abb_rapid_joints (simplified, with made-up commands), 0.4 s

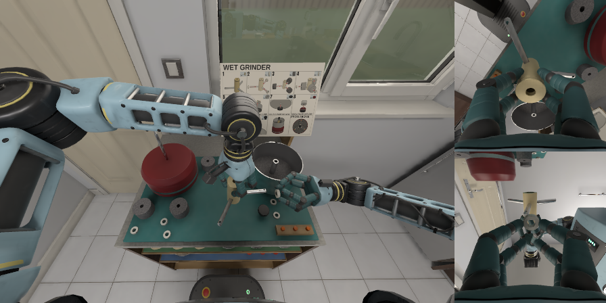R joints 60 82 -97 110 3 64 -38, 355 -170 1036, 0 100 5, -100 0 0, 22, tips 19 -17 131, 19 21 131, -19 14 130, -19 -14 130. L joints 110 14 -97 107 -72 83 132, 355 -26 1070, 0 1 -100, 75 66 1, 18, tips 19 18 130, 19 -17 130, -19 -16 130, -19 16 130. Torso joints 743. Base. Camera 133 -3 1443, 68 -1 -73, -1 -100 0
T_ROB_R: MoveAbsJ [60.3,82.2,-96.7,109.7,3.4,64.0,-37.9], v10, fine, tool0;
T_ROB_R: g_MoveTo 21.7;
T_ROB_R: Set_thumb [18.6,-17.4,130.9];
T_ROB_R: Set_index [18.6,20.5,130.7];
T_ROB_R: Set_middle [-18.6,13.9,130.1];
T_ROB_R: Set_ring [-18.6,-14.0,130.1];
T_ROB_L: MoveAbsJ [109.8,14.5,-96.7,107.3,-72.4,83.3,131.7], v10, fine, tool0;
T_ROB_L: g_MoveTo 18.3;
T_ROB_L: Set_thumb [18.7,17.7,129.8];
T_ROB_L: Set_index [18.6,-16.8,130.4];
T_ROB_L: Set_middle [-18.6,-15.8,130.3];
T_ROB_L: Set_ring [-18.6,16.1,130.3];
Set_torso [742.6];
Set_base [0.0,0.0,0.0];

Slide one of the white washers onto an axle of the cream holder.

T_ROB_R: MoveAbsJ [67.7,76.9,-102.8,107.8,3.4,63.2,-36.4], v80, fine, tool0;
T_ROB_R: g_MoveTo 6.8;
T_ROB_R: Set_thumb [18.6,-15.5,130.3];
T_ROB_R: Set_index [18.6,16.6,129.7];
T_ROB_R: Set_middle [-18.6,14.5,130.1];
T_ROB_R: Set_ring [-18.6,-14.5,130.1];
T_ROB_L: MoveAbsJ [109.8,14.5,-96.6,107.3,-72.3,83.4,131.7], v10, fine, tool0;
T_ROB_L: g_MoveTo 3.1;
T_ROB_L: Set_thumb [16.7,-6.5,118.6];
T_ROB_L: Set_index [22.6,22.0,104.5];
T_ROB_L: Set_middle [-14.6,21.2,105.3];
T_ROB_L: Set_ring [-14.6,-21.9,105.3];
Set_base [0.0,-0.1,0.0];
